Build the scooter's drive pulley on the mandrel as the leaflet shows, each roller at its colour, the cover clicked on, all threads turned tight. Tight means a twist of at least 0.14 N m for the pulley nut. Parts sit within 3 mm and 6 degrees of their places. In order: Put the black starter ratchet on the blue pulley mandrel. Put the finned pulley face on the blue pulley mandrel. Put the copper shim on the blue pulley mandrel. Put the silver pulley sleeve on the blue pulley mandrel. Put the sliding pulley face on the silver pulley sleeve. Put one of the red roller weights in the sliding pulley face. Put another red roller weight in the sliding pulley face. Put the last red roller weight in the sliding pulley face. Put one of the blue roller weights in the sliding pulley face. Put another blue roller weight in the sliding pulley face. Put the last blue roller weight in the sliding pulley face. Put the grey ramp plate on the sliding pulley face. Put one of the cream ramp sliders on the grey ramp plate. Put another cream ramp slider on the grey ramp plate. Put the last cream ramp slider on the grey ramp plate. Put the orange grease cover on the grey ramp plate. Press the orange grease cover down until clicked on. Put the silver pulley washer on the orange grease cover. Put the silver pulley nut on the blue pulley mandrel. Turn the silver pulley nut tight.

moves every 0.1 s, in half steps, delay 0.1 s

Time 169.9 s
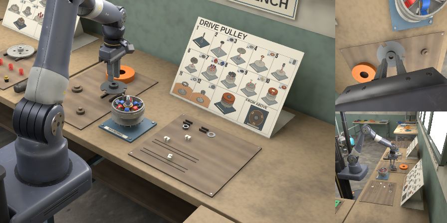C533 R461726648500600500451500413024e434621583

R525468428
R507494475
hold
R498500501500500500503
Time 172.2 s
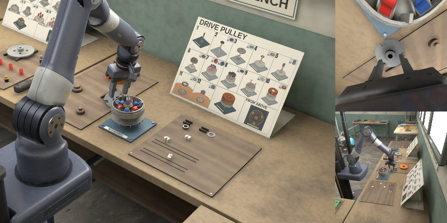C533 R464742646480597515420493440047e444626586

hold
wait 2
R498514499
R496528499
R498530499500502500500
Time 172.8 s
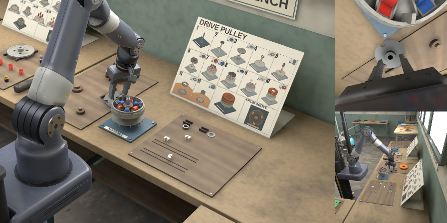C533 R464745646480597515420493440047e445627588

R498520499
R498510499
hold
hold
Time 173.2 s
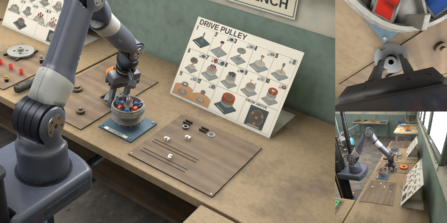C533 R464748645480597516420493441047e446628589

R498500501500500500479
hold
hold
R498500499
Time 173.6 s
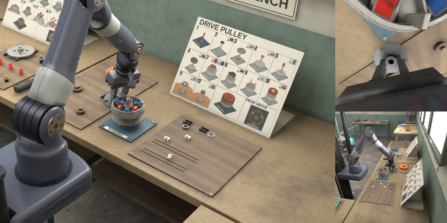C533 R464748646480597516420493441033e446628589

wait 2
R498496499500500500490
R500488500
R499470502
R498452501
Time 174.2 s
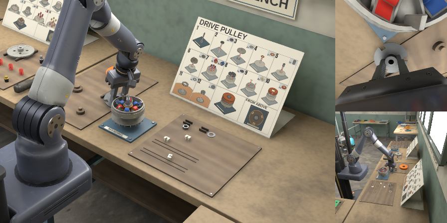C533 R464746645480597515420493441033e445627588

R499428498501498498500
R502414492499496498500
R507410475495488494500
R513414454494478492500
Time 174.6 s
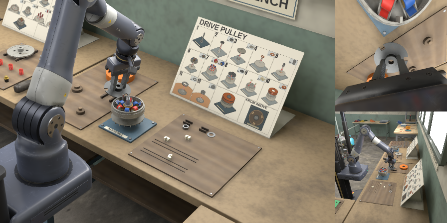C533 R465730644481597514421494439033e439620578

R522430425491464487500
R530452405490454483500
R532472399491452481500
R529488402491454481500
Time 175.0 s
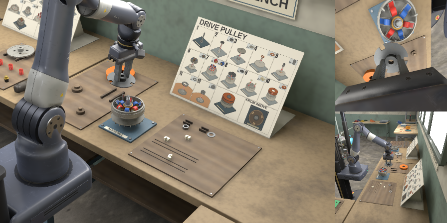C533 R470716627489599505441498419033e433614564

R522498423494462484500
R516500446497474489500
R508504471498486493500
R503508490499494496500
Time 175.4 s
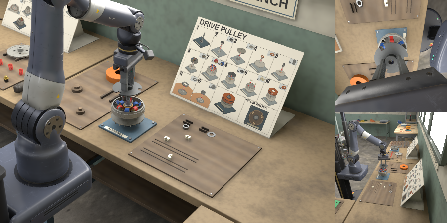C533 R475716612499600500462500408033e429612557

R499512498
R498514499
R498512501
R498508501
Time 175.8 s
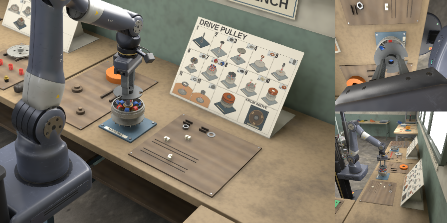C533 R475718611500600500463500407033e430612558

R498506501
hold
hold
R498500499
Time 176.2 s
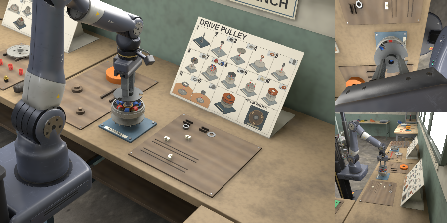C533 R475719611500600500463500407033e430613558

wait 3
R498508501
R498516499
R498520499
R498520501500498500500
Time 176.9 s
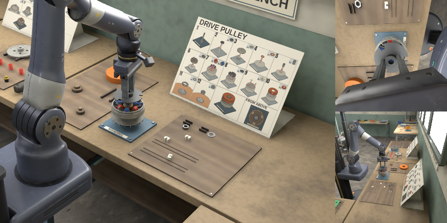C533 R475722611500600500463500407033e432613560

R499520502
R498522499
R498520499
R498516501
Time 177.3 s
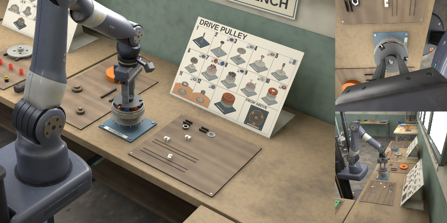C533 R475727611500600500464500407033e434614562

hold
hold
hold
R498500499500500500513
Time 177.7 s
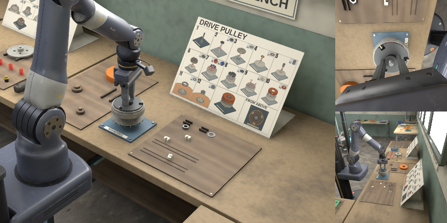C533 R475728611500600500464500407033e434614563

hold
hold
hold
hold
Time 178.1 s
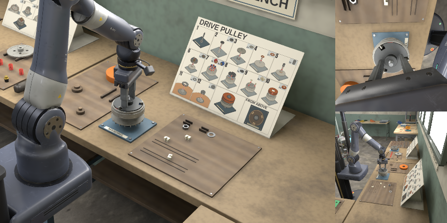C533 R475728611500600500464500407046e434614563

hold
R498500501
R498496501
R499488502
R502480499500498500500
R510476493500486500500
R521476485500472500500
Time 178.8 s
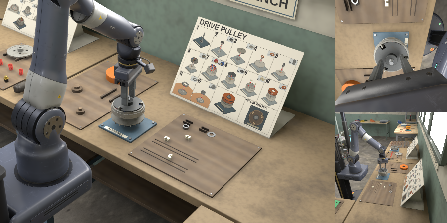C533 R475726611500600500464500407046e433614562

R541484473500450500500
R561494462500430500482
R577506452500412500500
R582516447500404500500
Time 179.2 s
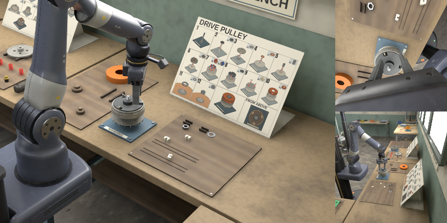C533 R487722604500600500508500400038e437614559

R580528448500406500500
R574540453500414500500
R557552462499432498500
R536556477499454498500
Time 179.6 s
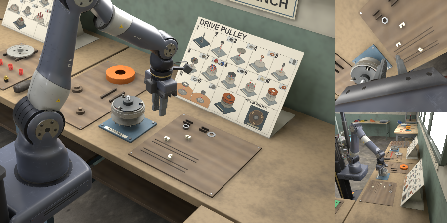C533 R504729593499600501567501426028e449617561

R518554489500474500500
R507548496500490500500
R498536499
R496524501
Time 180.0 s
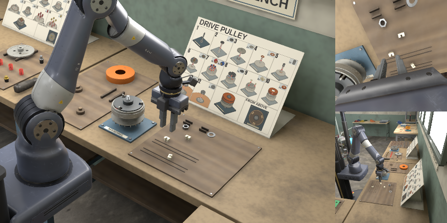C533 R508740591499600500579501438028e456621564

R498516501
R498512499
R498508499
hold
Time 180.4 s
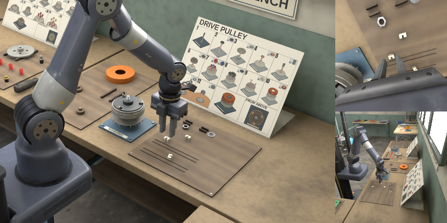C533 R508744590500600500579500438028e458622564

hold
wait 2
R499512502501498498500
R500522500
R498524499
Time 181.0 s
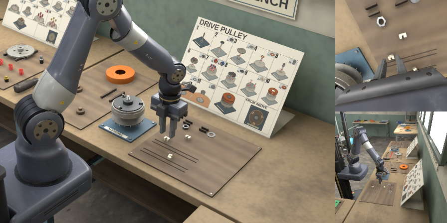C533 R508746591500600500579500439028e459623565

R498518499
R498510501
hold
hold
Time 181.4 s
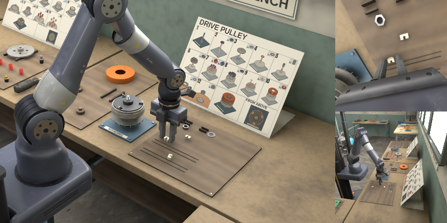C533 R508749591500600500579500439028e460624566

R498500499500500500485
hold
hold
hold
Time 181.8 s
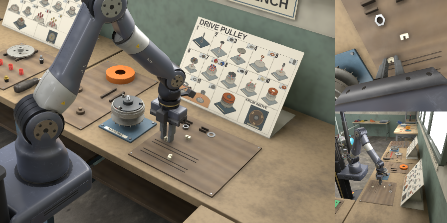C533 R508749590500600500579500439018e460624566

hold
R498500501500500500493
R498500501500500500504
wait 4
R500490500
R498478501
R493450502
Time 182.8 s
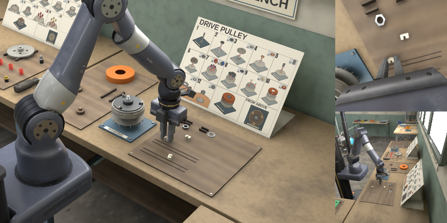C533 R508747591500600500579500439018e459623565

R484422506
R461400513500498500500
R438402521
R408422529500498500500
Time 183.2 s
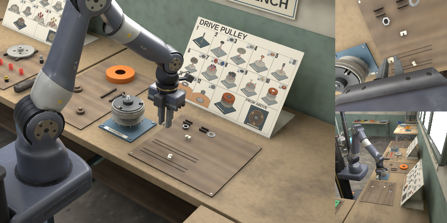C533 R502730593501600501580500440018e443615559

R392452535499496502500
R389478536499496502500
R396494534500496500500
R415500527
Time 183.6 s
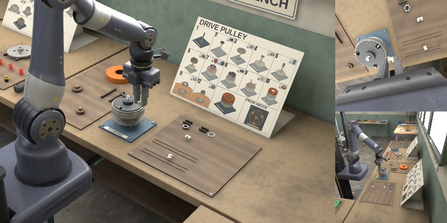C533 R480720600501600500581500441018e428611553

R442502519
R469502512
R488504505
R495512503
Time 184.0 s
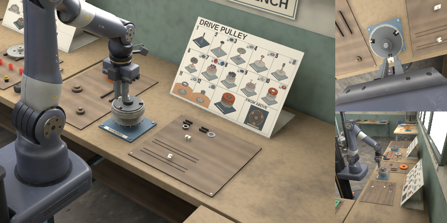C533 R470720603501600500582500442018e425611552

R498518501
R498516501
R499512502
R499508502
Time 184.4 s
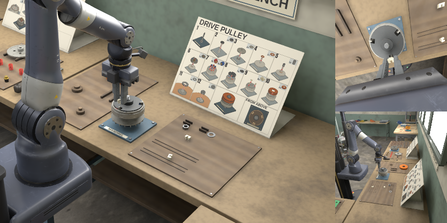C533 R469723603500600500581500442018e427611554

R498504499
R498502499
hold
hold
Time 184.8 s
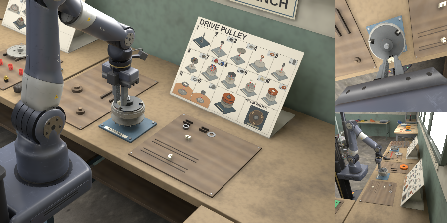C533 R469724603500600500581500442018e427611554

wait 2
R498502501500498500500
hold
R498504501
R498508501
R498510499
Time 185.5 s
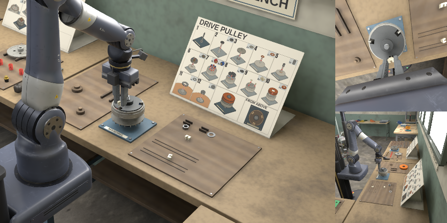C533 R469725603500600500582500443018e427612554

R497510497
R497510497
R496510499
R498508501
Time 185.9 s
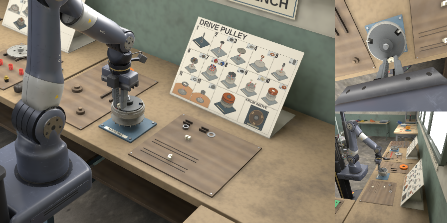C533 R469727603500600501582500443018e428612555

R498508501
R498508501
hold
hold
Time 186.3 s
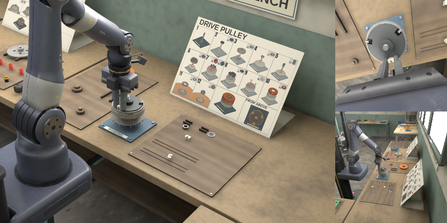C533 R469728603500600500582500443018e429612556

hold
hold
hold
R500500500500500500510
R500500500500500500507
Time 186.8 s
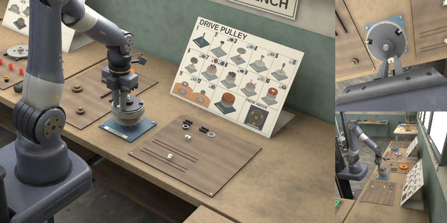C533 R469728603500600500582500443018e429612556

hold
hold
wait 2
R498494501
R498486501
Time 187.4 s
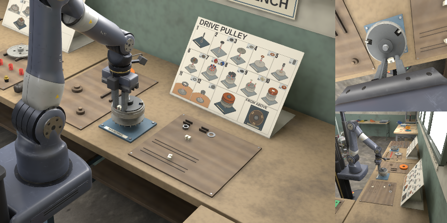C533 R469728603500600501582500443025e429612556

R501476498500496500500
R506470493500488500504
R520478483499472502500
R536490469501452502500
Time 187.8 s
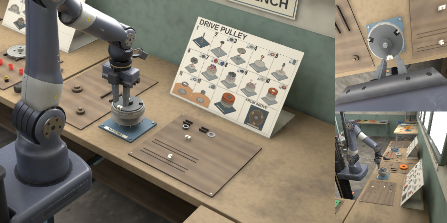C533 R471722601500600500588501452029e426611552

R552498457503432505500
R562500445503416505500
R570502437502404507500
R573500436500400506500
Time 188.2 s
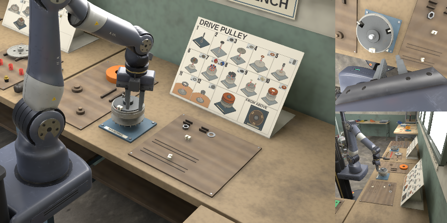C533 R485722589495600501599505509029e432612552

R576500433498396506500
R578502431498392506500
R573502436496398505500
R564502444496410505500
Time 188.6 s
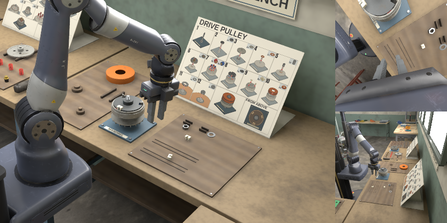C533 R502722575491600495565509576029e442614553

R550512456497432503500
R534526470498454501500
R517548484498472499500
R506568495
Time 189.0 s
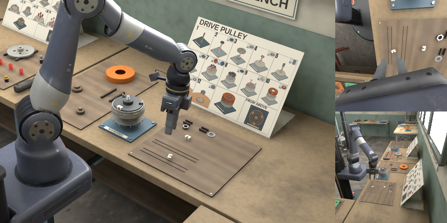C533 R510728568492599490531512594029e451617554

R500576500
R498568501
R498546501
R498528501
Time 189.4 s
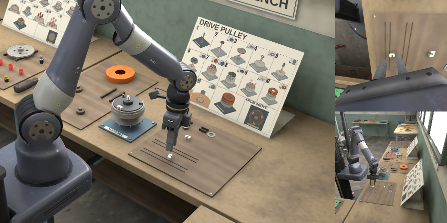C533 R510742567492599490530512594029e459621556

R498512501
hold
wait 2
R498500499
hold
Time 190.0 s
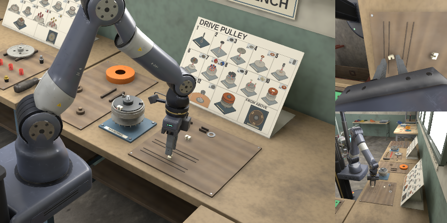C533 R510744567493599490531512594029e460622557

hold
R498506499506498495500
R499512498511500491500
R499516498514500489500
R498516499513500491500
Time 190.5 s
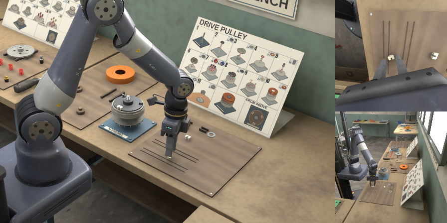C533 R510745567496600494531507595029e460622556

R498514499
R498512499
R498508501
R498504501
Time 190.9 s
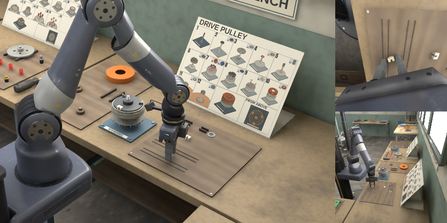C533 R510748567500600500531500595029e461622554

hold
R498500499501500498485
hold
R498500499500500500500
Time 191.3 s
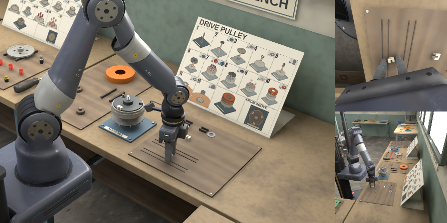C533 R510748567500600500531500595022e461622554

R498500501
R498500501500500500493
hold
hold
R498498499
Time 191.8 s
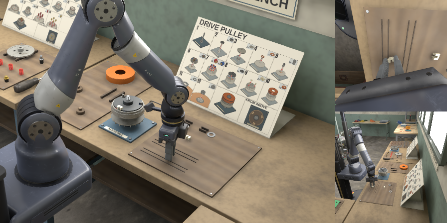C533 R510748567500600500531500595018e461622554

R498494499
R498484501
R496472505
R489458518500498500500
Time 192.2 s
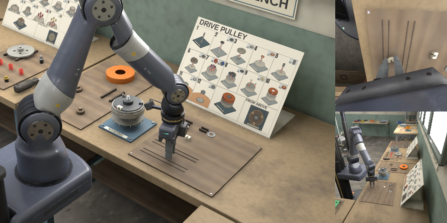C533 R510745567500600500531500595018e458620554

R480446534500496500500
R464436560500492500500
R450432585500486500500
R438434605500484500500
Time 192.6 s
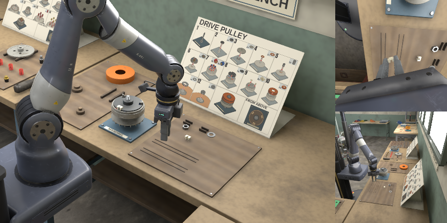C533 R503731580501600500525500597018e445615555

R433444614500484500500
R433456614500484500500
R440468605500484500500
R454484578502488501500
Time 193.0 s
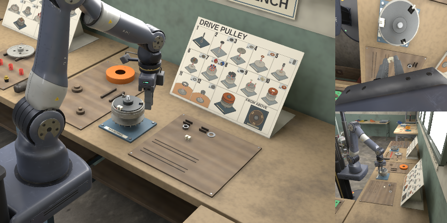C533 R491722600501600499514501599018e437614558

R467496555502492501500
R483504530
R492506512500498500500
R497510503
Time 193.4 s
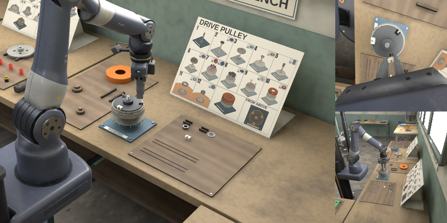C533 R485721611501600500509500600018e436614561

R498514501
R498512501
R498510499
hold
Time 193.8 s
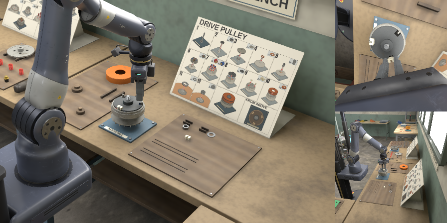C533 R485724611501600500509500600018e437614562

R499504502
hold
hold
R498500499
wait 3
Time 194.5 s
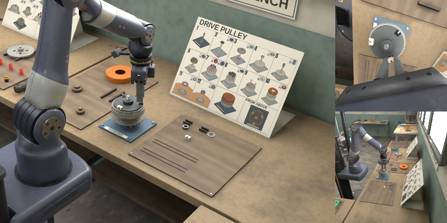C533 R485724611501600500509500600018e437615563

R498502501
hold
R498504499
R498508499
R500510500
R502510501
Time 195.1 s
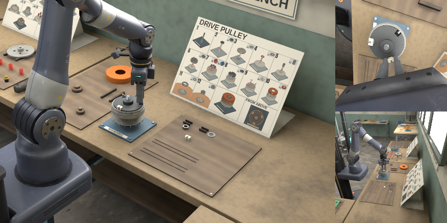C533 R485725611501600500509500600018e437615563

R502510501
R499508502
R498508501
R498510499
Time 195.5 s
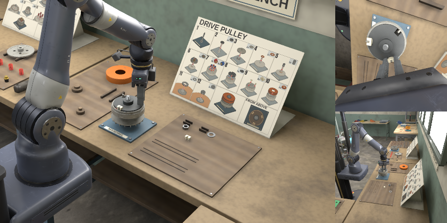C533 R486727611501600500509500600018e438615564

R498508499
hold
hold
R496502499500504500500
